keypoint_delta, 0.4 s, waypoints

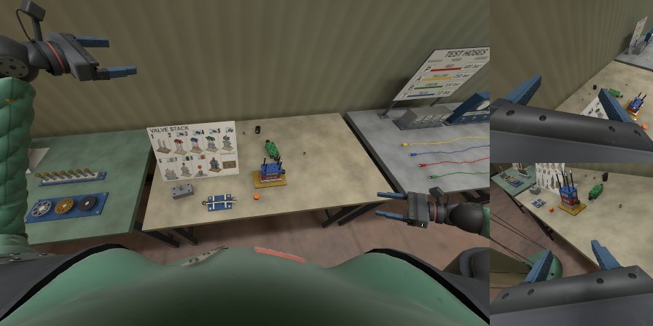R 517 602 227, -74 53 41, 49 1 87, 74. L -363 209 514, 53 30 79, 71 34 -61, 110. Base. Head 1 55. Camera 808, 0 82 57, 100 0 0

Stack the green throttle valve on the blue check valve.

R469504542496498468496529475 L500500500 B500500500
